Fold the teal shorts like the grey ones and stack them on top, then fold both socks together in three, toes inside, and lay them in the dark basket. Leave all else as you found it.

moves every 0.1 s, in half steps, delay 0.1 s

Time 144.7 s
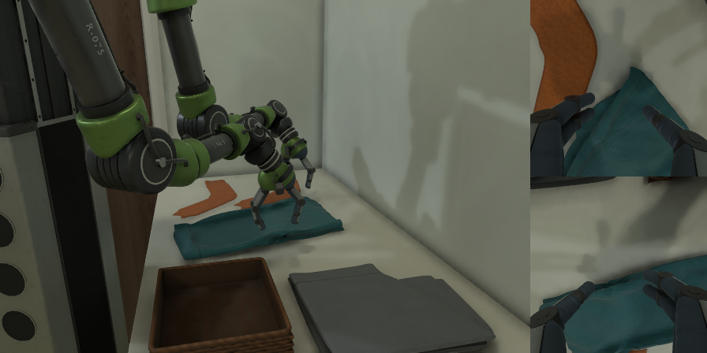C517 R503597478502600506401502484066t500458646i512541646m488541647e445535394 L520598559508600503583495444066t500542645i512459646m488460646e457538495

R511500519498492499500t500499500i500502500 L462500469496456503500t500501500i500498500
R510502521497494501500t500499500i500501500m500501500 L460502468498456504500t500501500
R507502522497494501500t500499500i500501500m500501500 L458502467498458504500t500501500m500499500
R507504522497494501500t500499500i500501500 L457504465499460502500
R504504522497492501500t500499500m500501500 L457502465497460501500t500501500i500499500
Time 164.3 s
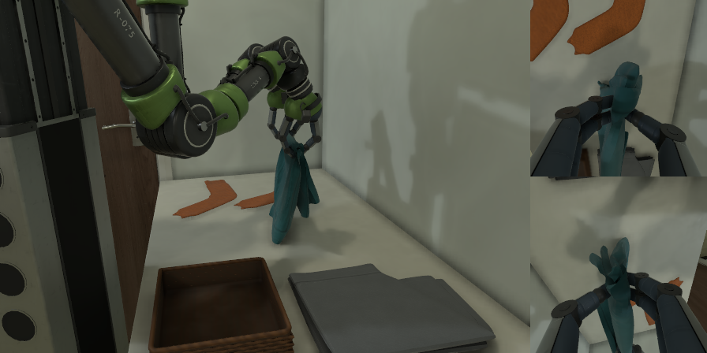C517 R515556490488598516401489490003t500490642i512510644m488510645e459525410 L511556536508600501599492508004t500510642i512489644m488490645e443541473

hold
R497494496502504501500 L505496498501504498500
R496490495504508502500 L512492499502510496500
R495488497505512503500 L516490499502514496500
R495490497507514504500 L517488498502514496500
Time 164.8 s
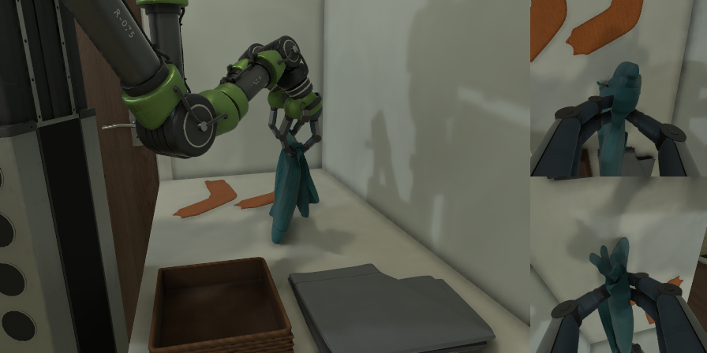C517 R515556490487598517401489491003t500490642i512510644m488510645e459525410 L512555536509600501599491506004t500510642i512489644m488490645e443541473

R495490497507514504500 L518490496502514496500
R496488495506514505500 L518490496503516495500
R494488495506514505500 L521488495501516494500
R493488496506514505500 L521488495501518494500
R493488496509516505500 L523488494501518494500
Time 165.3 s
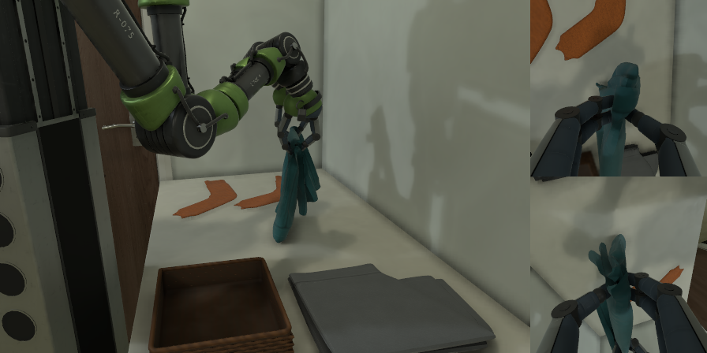C517 R514554490486596523401485501003t500490642i512510644m488510645e459525410 L517554536512599501599488494004t500510642i512489645m488490644e446541476

R493488496508518506500 L522488493503520495500
R491488495508518506500 L524488492503520495500
R491488495508518506500 L524488492503522495500
R491488495510520507500 L525490490504522493500
R491490495510522507500 L526490489504524493500
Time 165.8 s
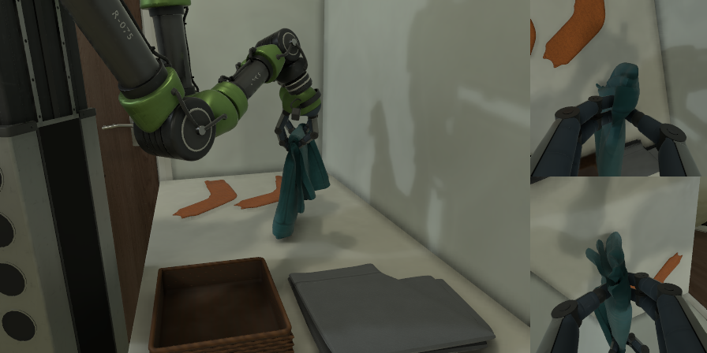C517 R513551490485594530403481513003t500490642i512510644m488510645e459526408 L523551535516599501597484479004t500510642i512489645m488490644e448541480

R491490495512524508500 L527490487504526493500
R491492495512524508500 L528492485502528492500
R491494495512526508500 L527494482502528492500
R488496496512526508500 L528494481500530491500
R487498495514526507500 L530496477498532490500
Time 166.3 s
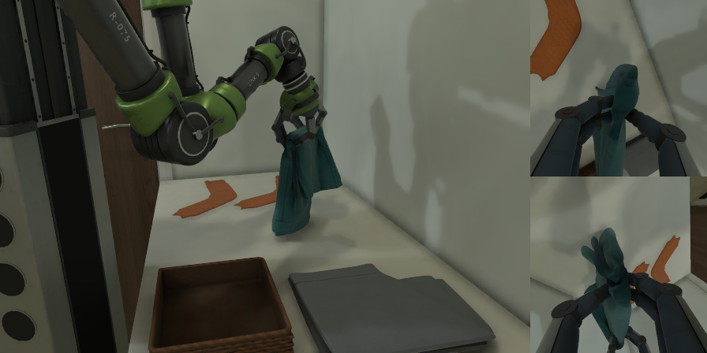C517 R512550490486590541408473528003t500490642i512510644m488510645e458528406 L529550532521598499590480460003t500510642i512489645m488490644e451540483

R486498497517526506500 L532498474497534489500m500514494
R487498495517528506500 L532498469497536489500
R486498497517530506500 L533496465497538489500
R484498496517530506500 L534498461496540491500
R484500496517532506500 L535498457497540489500
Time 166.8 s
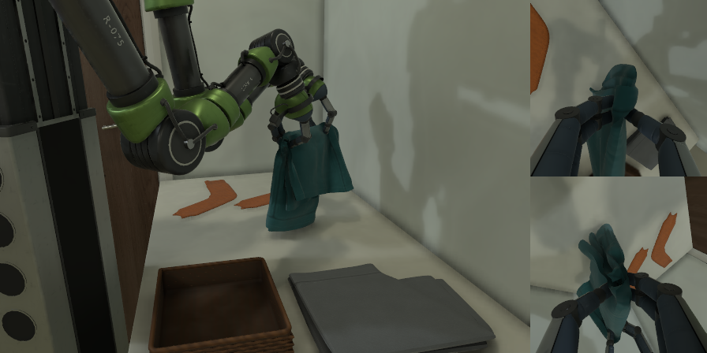C517 R510550490491585552416465542003t500490642i512510644m488510645e455530402 L536550527527596492576474441003t500510642i512489645m488490644e455540486

R486498497517532506500 L533498454495540488500t500483492
R486500497519532507500 L530498450495542488500
R487500495517530506500 L526498450496540491500i500516493
R488504492514528507500 L521502446497536492500t500483491
R493510487511524505500 L518508444498530495500
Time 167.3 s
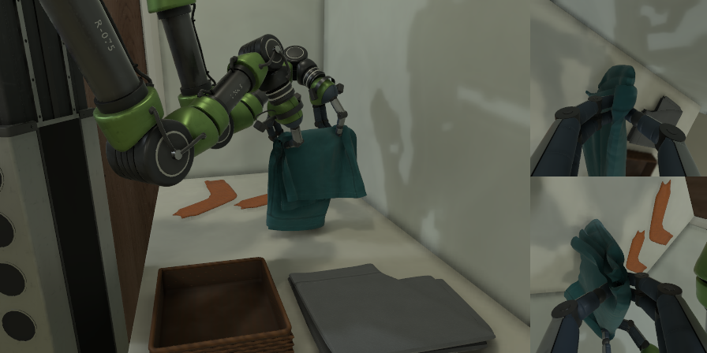C517 R507550490502576565432453557003t500490642i512510644m488510645e450533397 L545550516529593479550466420003t500510642i512489645m488490645e460539489

R496518482509522505500 L517518441500526496500
R499530475507520504500 L518530439500524496500
R502536470505518503500 L516538438500522496500
R502542465505518503500 L516542438500522496500
R503544463505518503500 L518542439502520496500
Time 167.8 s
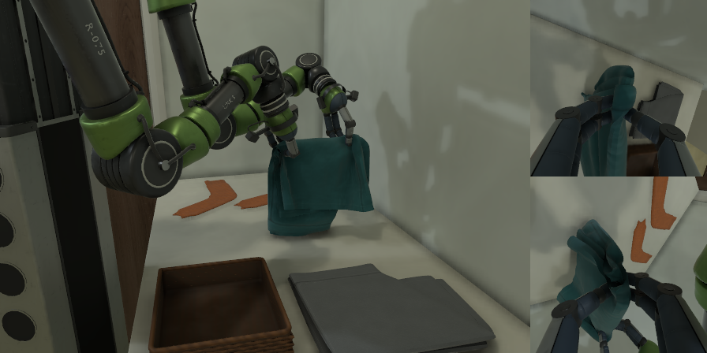C517 R507554487509572568443447563003t500490642i512510644m488510645e447536392 L549554505528592473533465412003t500510642i512489645m488490645e461539487

R503542463504516505500 L517542441503518499500m500515494
R503540463503514504500 L513540444503516499500
R505538464500512504500m500485493 L511538447504512500500
R503540463498510504500 L509538448504508500500m500515493
R503538463498508504500 L508538450506506501500
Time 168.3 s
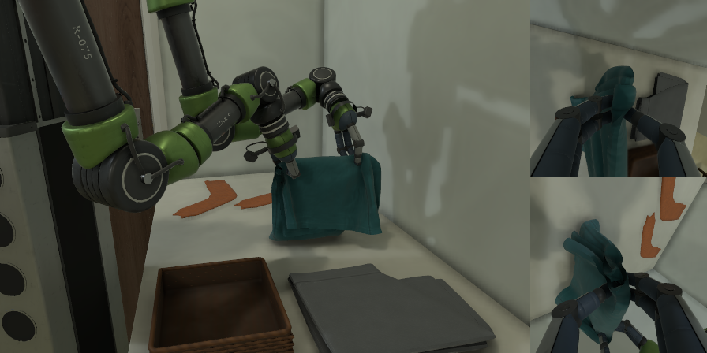C517 R509565479516571569454444569003t500490642i512510644m488510645e443538384 L553565491524592471518466408003t500510642i512489645m488490645e461539484

R501538462498508504500 L507536452505506498500
R504534462498508504500 L506532454507506499500
R502532461498506504500 L505528455
R504524462498506504500 L505524455504504500500
R503518463498506504500 L505520455504504500500
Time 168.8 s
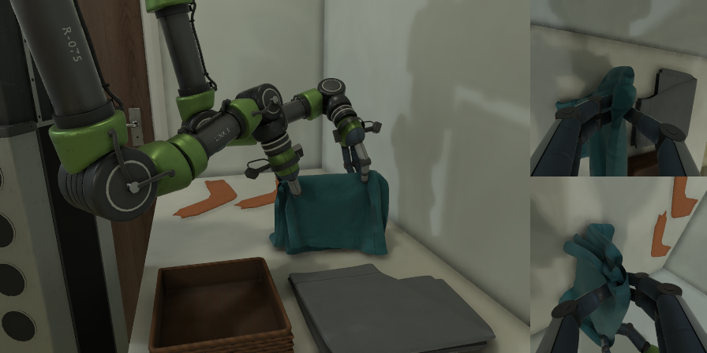C517 R510573471518572567460443572003t500490642i512510644m488510645e440539379 L555573480522594474515470406003t500510642i512489645m488490645e460540481

R503514463498504504500 L505514455504504500500
R504512462 L504510457504502500500
R504508462499502502500 L505506460504500500500
R504506462 L505506460504500500500
R505504464499500502500 L506504462
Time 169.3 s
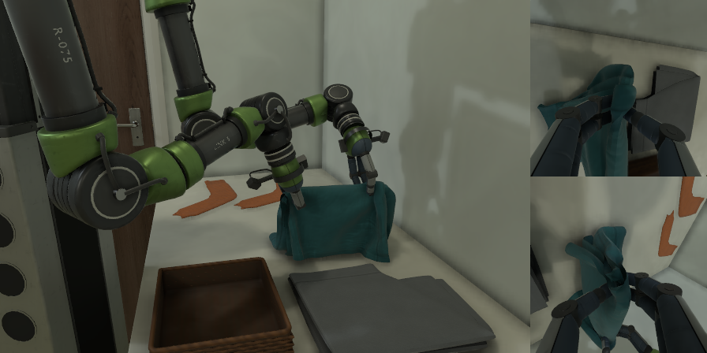C517 R511577463518573565463443574003t500490642i512510644m488510645e438540375 L556577472521595476513473404003t500509642i512489645m488490645e459540480

R505504464 L504504462503500499500
R505504464 L505502464503500499500
R502504465499500502500 L504502466504500500500
R503502468 L503500468
R503500468 L503500468
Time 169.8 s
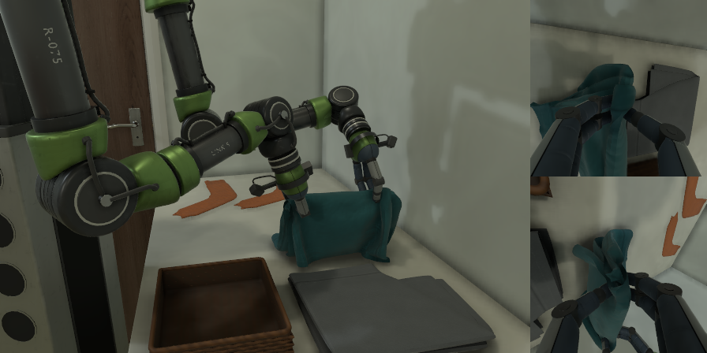C517 R513578455517574565464443574003t500490642i512510644m488510645e436541372 L558578463521596479513476404003t500509642i512489645m488490645e459540478

R503500468 L504500471503500499500
R503500468 L504500471
R502500470501500503500 L503500472
R503498472 L502498474502500501500
R501498480 L501498480
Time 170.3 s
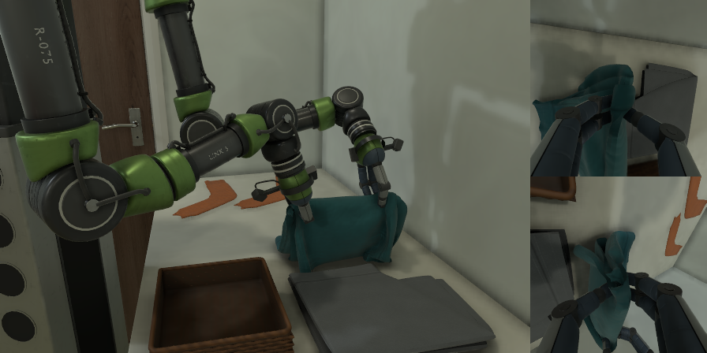C517 R514579448516574565465443574003t500490642i512510644m488510645e434541369 L559579457521596481513478403003t500509642i512489645m488490645e459540477

hold
hold
hold
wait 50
R499500493 L499498493
R500500487 L500498487503498499500
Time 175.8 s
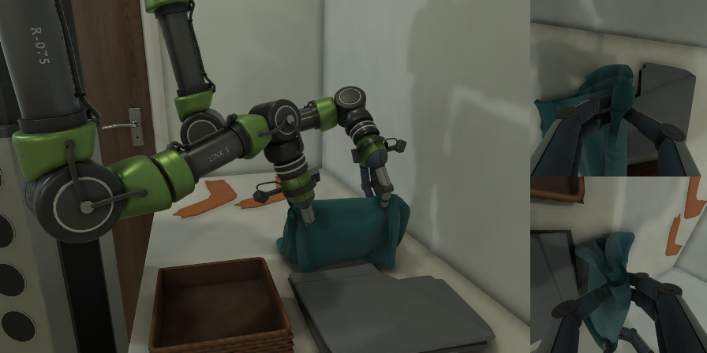C517 R514579446515574565465443574003t500490642i512510644m488510645e433541369 L559579454520596482513479403003t500509642i512489645m488490645e460540477

R501498480 L502498483
R501498480 L503498481
R502498479 L502498479502500501500
R502498479 L503498477
R503498477499502502500 L503498477502500501500
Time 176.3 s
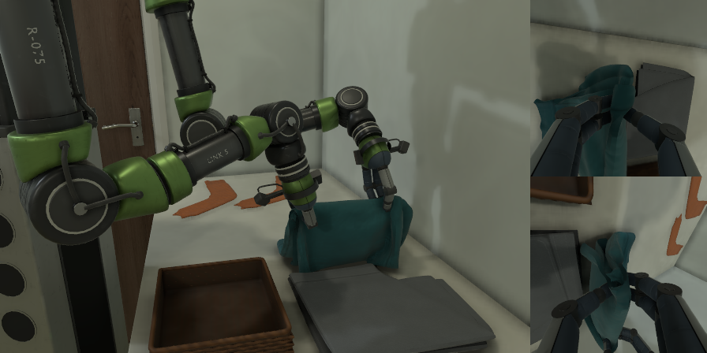C517 R515579442515574565465443574003t500490642i512510644m488510645e432541368 L560579451520596483514480403003t500509642i512489645m488490645e460540476

R502498474 L502498474502500501500
R503500472 L503498472
R501500471 L504498471504500500500
R502500470 L503498468
R504500466501500503500 L504498466504498500500
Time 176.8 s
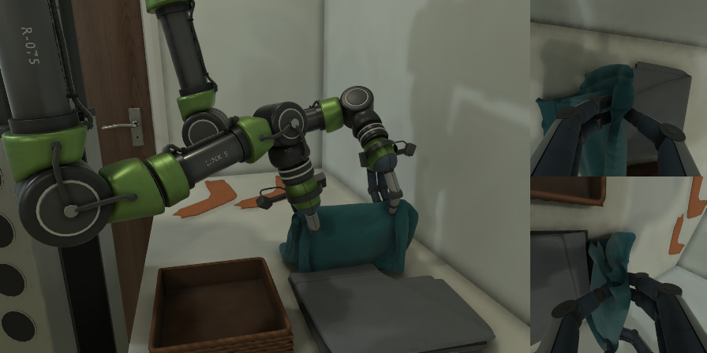C517 R516579437515575565466442575003t500490642i512510644m488510645e430541367 L561579445519597485515482403003t500509642i512489645m488490645e462539475

R505500464 L505498464
R506500462 L506498462504500502500
R505500460499500502500 L505500460504500502500
R506500458 L506500458
R505502455 L507500456504498500500
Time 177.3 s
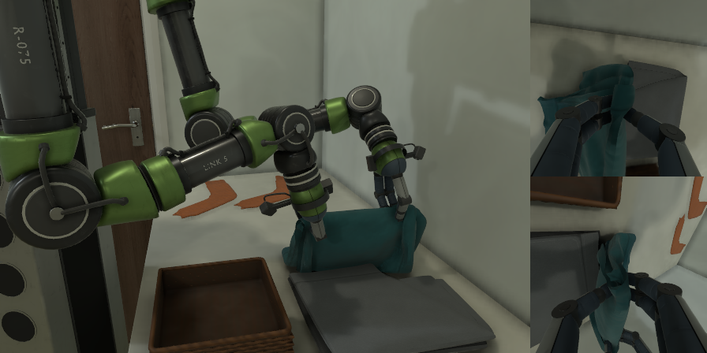C517 R518579429514575565467442574003t500490642i512510644m488510645e428541366 L562579438518598488515485402003t500509642i512489645m488490645e465539473

R505504455499500502500 L508502454506498501500
R505508455498500504500 L506506454506498501500
R506510454496502503500 L507510452506500501500
R507514452496502503500 L508512450507500499500
R508516450 L508514450509500500500
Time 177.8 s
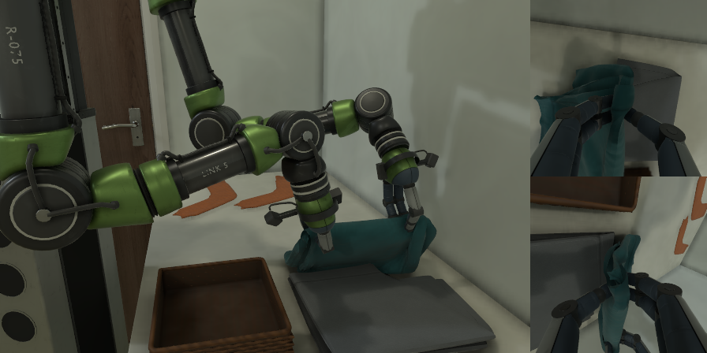C517 R519581419512576564468442575003t500490642i512510644m488510645e427541365 L564581428517598493517490402003t500509642i512489645m488490645e468538470

R508518450496500503500 L506518449508498502500
R505520451 L506520449508498502500
R507522452496500503500 L505522451506498501500
R507522452 L507520452507500499500
R506522454496502503500 L507520452507500499500
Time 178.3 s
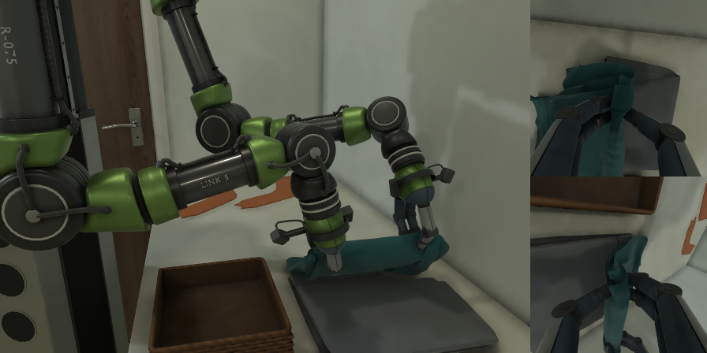C517 R521585409511577563469443576003t500490642i512510644m488510645e426541366 L566585418516599499518496402003t500509642i512489645m488490645e473536465

R505520455496502503500 L509520453509498500500
R507520456495502504500 L505520455508498502500
R507520456 L507518456511498501500
R507518461496500503500 L505520460511498501500
R506518462496500503500 L507518461509498500500
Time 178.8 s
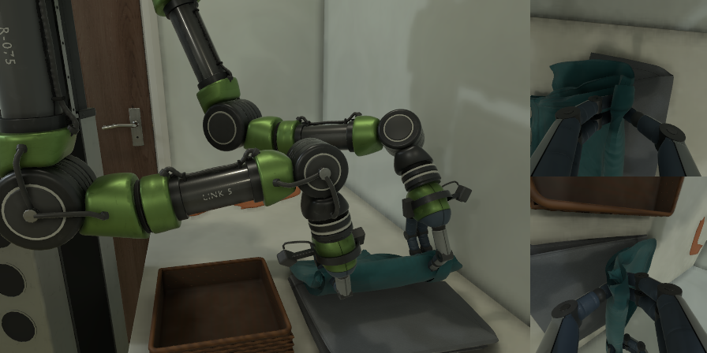C517 R523590398510579561472444578003t500490642i512510644m488510645e427541366 L568590407515599506519504402003t500509642i512489645m488490645e479533459

R505518464495500504500 L503518463509498500500
R504518466 L505516464509500500500
R503518468496502503500 L504516466509500500500
R504516471496502503500 L505516469506500501500
R503516472 L503516472506498501500
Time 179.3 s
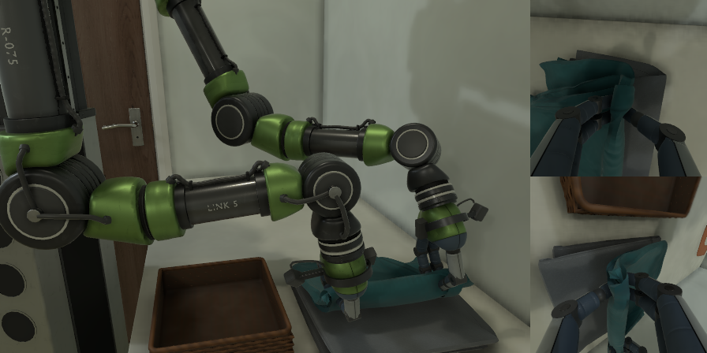C517 R525595390508580559473445579003t500490642i512510644m488510645e429541367 L570595398514598514520511403003t500509642i512489645m488490645e484529452

R504514475496500503500 L502514474504498500500
R503514477 L501512476505500498500
R502512479496500503500 L502512479505500498500
R501512480 L501512480504500500500
R501512480 L501510480504498500500
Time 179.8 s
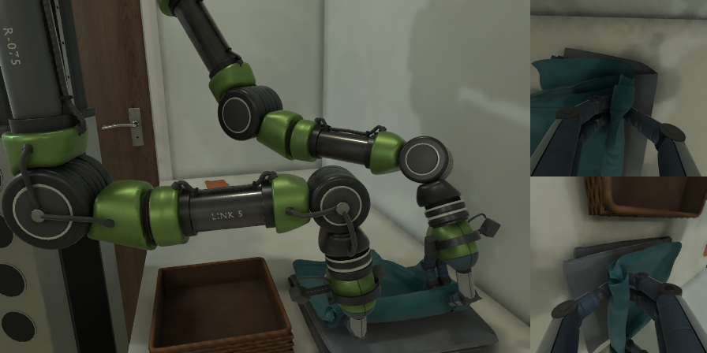C517 R526598384506582557475446580003t500490642i512510644m488510645e431541367 L571598393514597519521516403003t500509642i512489645m488490645e488525447

R502512483497500501500 L502510483504498500500
R501510485 L501510485504500500500
R501508485497500501500 L503508486504500500500
R500508487499500502500 L500508487
R500504491 L501504489
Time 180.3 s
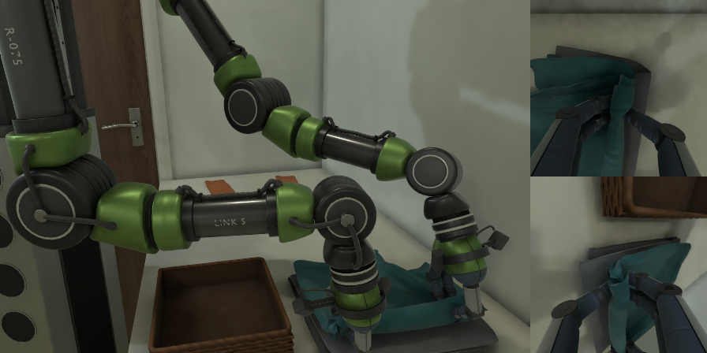C517 R526601380506582556475447581003t500490642i512510644m488510645e432541367 L571601389514596523521520404003t500509642i512489645m488490645e492521442

hold
L498498499500500500500
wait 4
R499498502 L499498502
L501498503
hold
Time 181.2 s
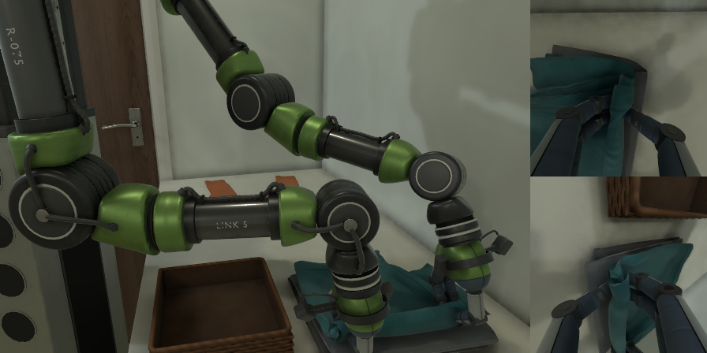C517 R526602379505583556476446581003t500490642i512510644m488510645e433541367 L571602387514596524521521404003t500509642i512489645m488490645e493519440

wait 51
R498498499 Lt500484492m500515493
Rt500516492i500487495m500486494 L498498499t500485493i500515494m500514494
R499496497m500487494 L499500497t500486494i500514494
R498496495t500511496i500491497m500491496 Lt500490496i500510496m500510496
R498496495t500500501i500500501m500500499 L499498497t500501501i500501499m500500499
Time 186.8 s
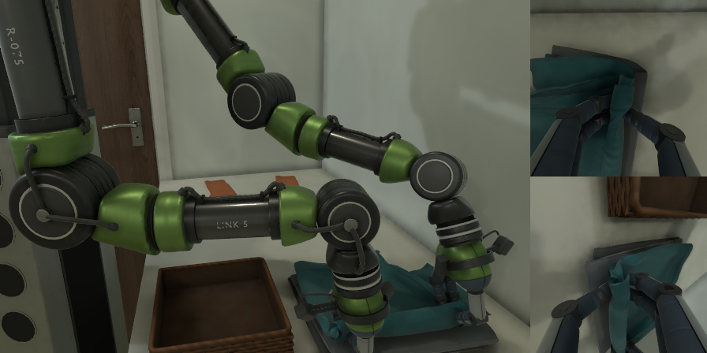C517 R527602379505583556476446581003t500490642i512510645m488510645e433541367 L572602387513596524521521404003t500509642i512489646m488489645e494519440

R498496495t500493503i500506502m500507502 L497498496t500508503i500495501m500495501
R498496495t500490503i500508502m500509502 L498498495t500511503i500493501m500492501
R499496493t500490502i500509501m500510502 L498500495t500511503i500492501m500491501
R499496493t500492501m500506500 L498500495501500498500t500508502m500494501
R499496493t500495500i500505500m500505500 L499498493t500505500i500495500m500495500
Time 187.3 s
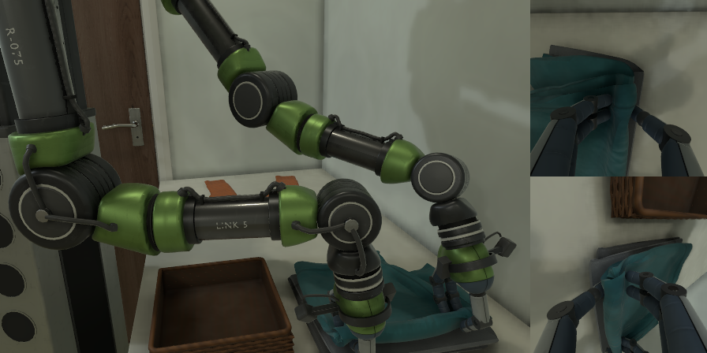C517 R527601377505583556476446581022t500480646i512519647m488519647e433541366 L572602386514596524521521404022t500521646i512482647m488481646e494518439

R499496493 L499498493502500496500i500496500m500497500
R500498491t500498500i500503500m500504500 L499498493t500502499i500496500m500496500
R501498489t500497500i500503500m500504500 L497498492500500496500t500503500i500496500m500496500
R501496489t500497500i500504500m500504500 L498498490t500504500i500496500m500496500
R500496491m500503500 L498498490t500504500i500496500m500496500
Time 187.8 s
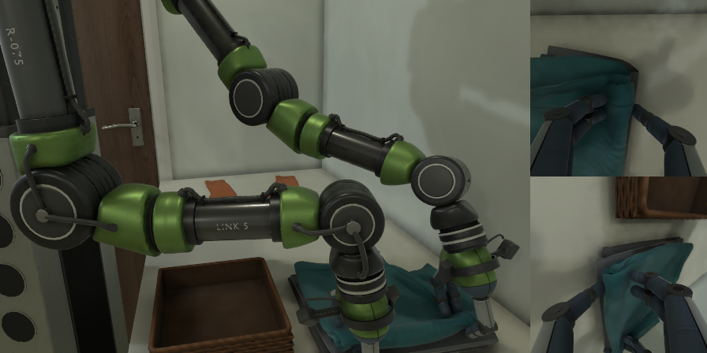C517 R527601375505583556475446581032t500474646i512524647m488524647e434541366 L572602384516596525522521405033t500525645i512476647m488476647e495517438

R498496490t500496500i500504500m500504500 L500498491501500498500t500504500i500496500m500496500
R498496490 L499498493t500503500i500497500m500496500
R498496490t500496500i500505500m500505500 L500496491500500496500t500504500i500496500m500496500
R500494491i500503500m500503500 L500494491m500496500
R500494491t500496500i500505500m500505500 L498496490t500504500i500496500m500496500
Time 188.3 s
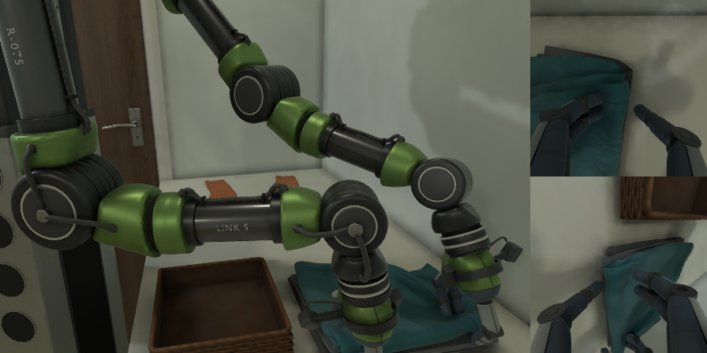C517 R527600372505583556475446581043t500470646i512529647m488529647e434541366 L573602381518595525522521405044t500531646i512470647m488470647e495515436

R501494489m500503500 L497496492501500498500t500503500i500496500
R500494491t500495500i500505500m500505500 L499494493t500504500i500496500m500496500
R500492491t500497500i500503500m500503500 L499494493500500496500t500504500i500496500
R499488493t500496500i500504500m500504500 L499490493m500496500
R499486493m500503500 L496488494500500496500t500503500i500497500m500497500
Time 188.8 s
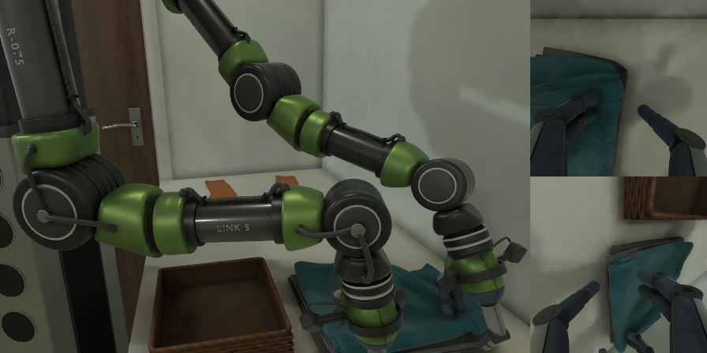C517 R528599370505583556476446581053t500465646i512534647m488534647e435541366 L573601379520595525523521405054t500536645i512465647m488466647e496514434

R500480496t500497500 L497480496
R500474496t500497500i500503500m500503500 L497476496502500496500t500503500i500497500m500498500
R499468497m500502500 L499470497500500496500t500502500m500498500
R499466497m500502500 L499466497500500496500t500502500i500498500m500498500
R498464499 L497464501500500496500m500498500
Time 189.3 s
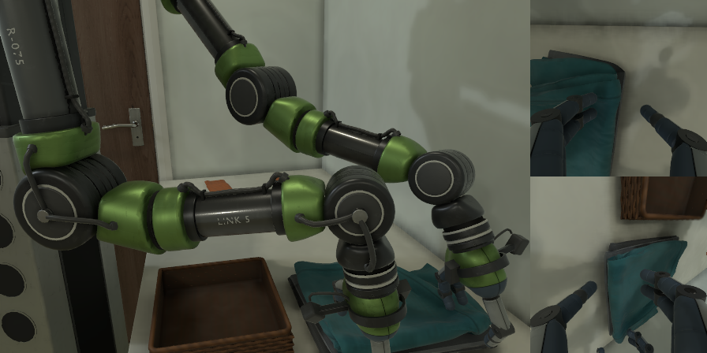C517 R528594368505583556476447581060t500461646i512538647m488538647e435541366 L573597378522594525523520405060t500539645i512462647m488463647e494516434

R499462502t500498500i500502500m500502500 L496462503500500496500t500502500i500498500m500498500
R498458504 L496460503501500494500m500498500
R498456504t500498500i500503500m500503500 L496456503501500494500t500502500i500498500m500498500
R498452504m500502500 L495454504503500495500m500498500
R498452504 L495452504503500495500
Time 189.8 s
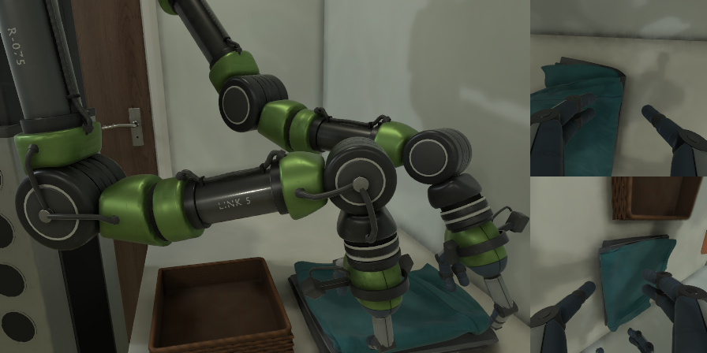C517 R528585368505583556476447581064t500459646i512540647m488540647e436541366 L573588378526593526524520405064t500541645i512460647m488460647e490520437

R498464504 L497466505
hold
L498494504
hold
hold
R496494507497498496500i500499500m500499500 L497494510499512497500m500501500
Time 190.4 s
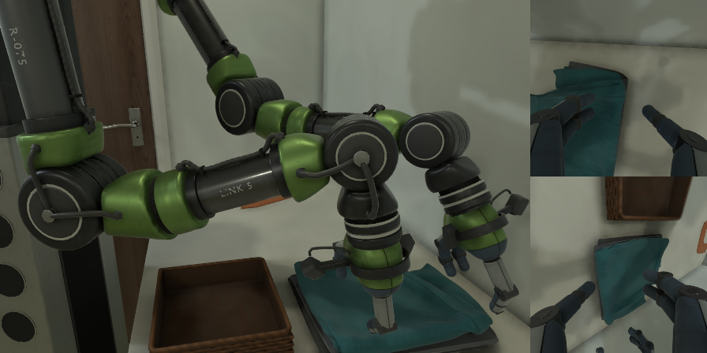C517 R528580368505583556476447581065t500459646i512541647m488541647e436541366 L572583378528592527524520405065t500542645i512460647m488459647e488521438

R496488512495494493500 L497492519498526495500t500499500i500501500
R494484515493492492500t500504499i500497499m500497499 L497490528497536492500
R494484515493490492500t500501500i500498500m500499500 L496490529497538492500
R494484517494490490500t500504500i500497500m500497500 L498490530497538492500t500496500i500503500m500503500
R494486517492490489500t500501500i500499500m500499500 L499492529499538493500t500499500i500501500m500501500
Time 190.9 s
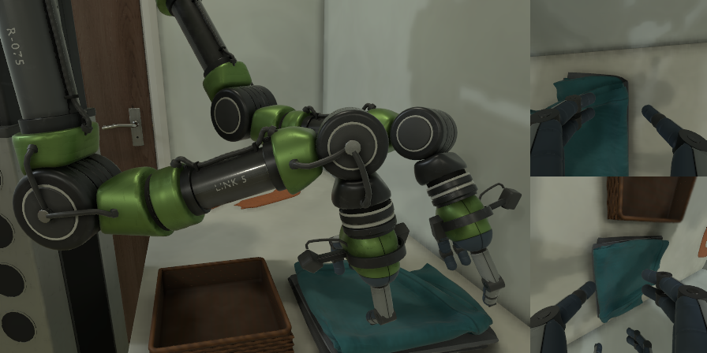C517 R527578370506584554471450581062t500460646i512539647m488539646e434541366 L572582381534591521510519402064t500541645i512460647m488460647e485526443

R494486515492490489500t500500499 L499492529499538493500t500495500i500504500m500504500
R496486516494490490500t500499500 L498492530499538493500t500499500i500501500m500501500
R495486518494492490500 L498492530498538495500
R494488517494492490500t500501500i500499500m500499500 L497494532498538495500m500501500
R493488519493492492500 L497494532499538493500
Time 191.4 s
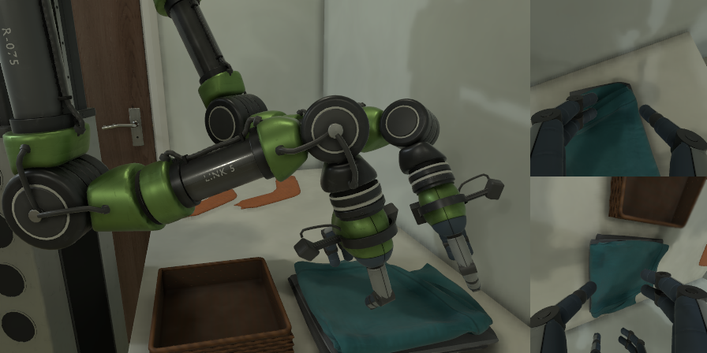C517 R527575373509586549460458581060t500461645i512538647m488538646e431541367 L573580387545589507480518404058t500538645i512463647m488462647e481530451

R494488517494490490500t500501500m500500501 L497494532499538493500t500499500i500501500
R494490520492490489500t500504500i500497500m500497500 L497494532499538493500
R493492519492490489500t500501500i500499500m500500501 L499496533499538493500
R493494519494490490500t500505500i500496500m500496500 L499496533497538492500i500501500m500501500
R493494519493490492500t500501500i500499500m500499500 L499498533499536493500
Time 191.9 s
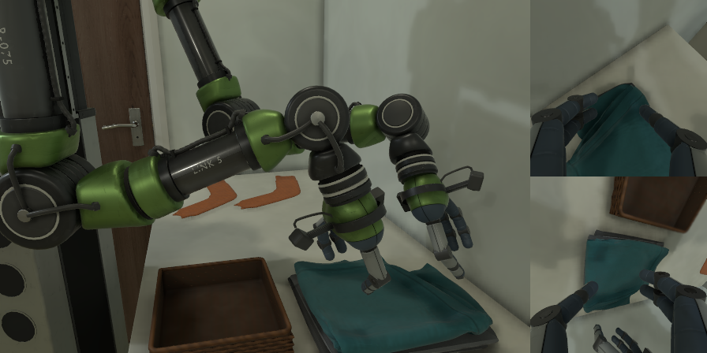C517 R525573377512588545452466580056t500463645i512536647m488536647e427541367 L573579394549587492453519414057t500537646i512463647m488463647e478533457

R494494520493490492500t500500501 L499500533508534493500t500496499i500503499m500503499
R493494521490488493500t500499500 L499498533516532490500t500499500i500501500m500501500
R493496521490488493500 L497500532523532490500t500496500i500503500m500503500
R493496521490486493500i500499500m500499500 L497500532524530488500t500500501i500501500m500500501
R493496521490486493500 L499500533527530487500m500501500
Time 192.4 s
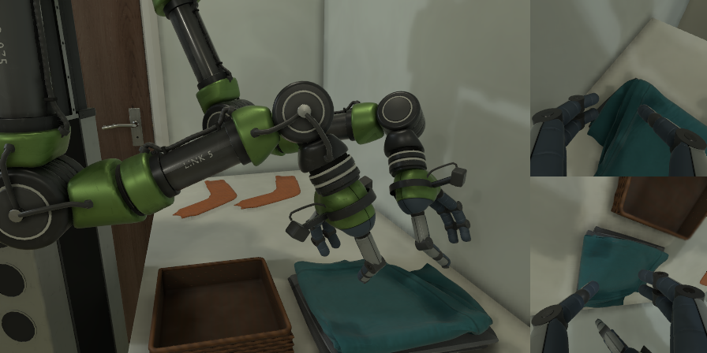C517 R524572381514590540443474578054t500464646i512535647m488535647e423541366 L573579401552584485434528431053t500535645i512465647m488465646e478534460

R493496521489486495500t500501500 L499500533527528487500t500501500
R493496523489486495500 L498502535527530487500
R493496523489486495500 L498502535527530487500i500501500m500501500
R492498525491486495500t500504499i500497499m500496499 L498502535527530487500t500499500
R492498525491488495500t500501500i500499500m500499500 L498502535524528488500
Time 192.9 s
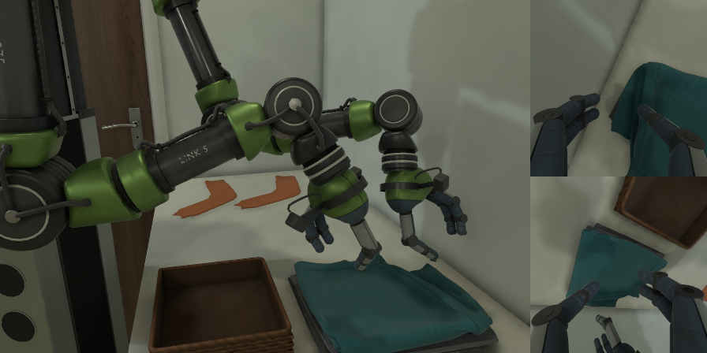C517 R523571386514593535434483573052t500465646i512534647m488534647e422540365 L573579408557581489424547455052t500535646i512466647m488466647e477534461

R492498525492488494500t500504500i500497500m500497500 L498502535524528488500m500501500
R492496525490486493500t500500501i500500501m500500501 L499502538525530486500
R492496525490486493500 L497500537527530487500t500499500i500501500m500501500
R492498525489486495500t500499500i500499500 L494502538527530487500
R492498525489486495500i500499500m500499500 L495500536527528487500t500496499i500503499m500503499
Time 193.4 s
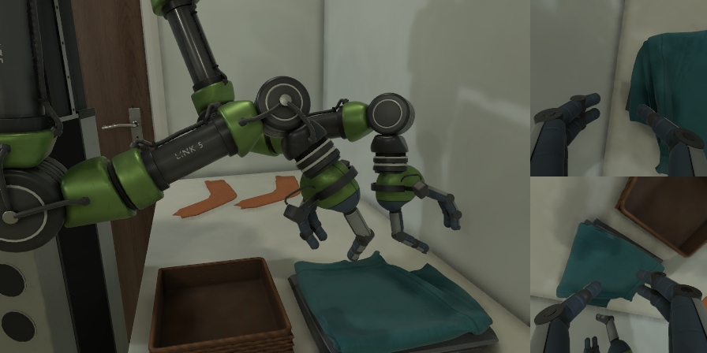C517 R522571391515595529426491567048t500467646i512533647m488532647e420540364 L573580416563577490422561484050t500534646i512467647m488467647e474535462

R493498523489486495500 L495500536526530489500t500499500i500501500m500501500
R493498523491486495500 L495500536526530493500m500501500
R493500523492486498500t500501500 L494498538528530499500t500500501
R492500525494486499500 L494498538529528501500
R492500525494486499500i500499500m500498500 L494498538528528503500t500499500
